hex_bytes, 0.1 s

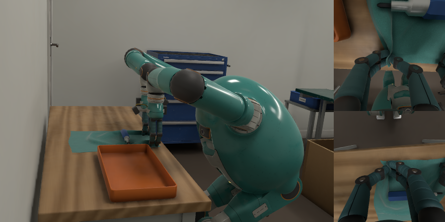R -56 404 1391, 0 100 -3, 26 -3 -97, 0, tips 0 -8 146, 12 5 148, -12 5 148. L -22 405 1263, 1 100 -3, -24 3 97, 0, tips 0 6 145, 12 -8 147, -12 -9 147. Base. Camera 422, 1 22 97, 100 -7 0

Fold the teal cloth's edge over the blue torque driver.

8627F87F9800800800FF88008447EF8007CC7ED8007CC7ED79E8037FE800800800FFF80082180280080080080080D803800800800
